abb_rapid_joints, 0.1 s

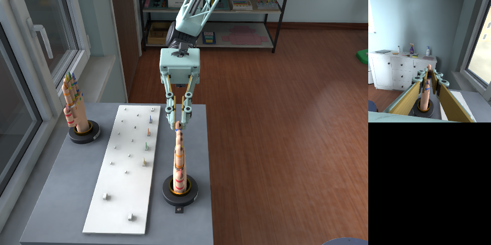R joints 35 74 78 53 94 -157, 765 -178 1025, -1 98 -21, 100 0 -1, 14. Torso joints 329. Base. Camera 741 404 1544, 1 -74 -67, -100 -2 1
MoveAbsJ [34.6,74.0,78.3,53.5,94.1,-156.9], vmax, fine, tool0;
g_MoveTo 13.9;
Set_torso [329.0];
Set_base [0.0,0.0,0.0];

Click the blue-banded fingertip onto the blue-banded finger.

MoveAbsJ [34.5,75.7,77.0,53.3,95.9,-157.9], vmax, fine, tool0;
g_MoveTo 0.5;
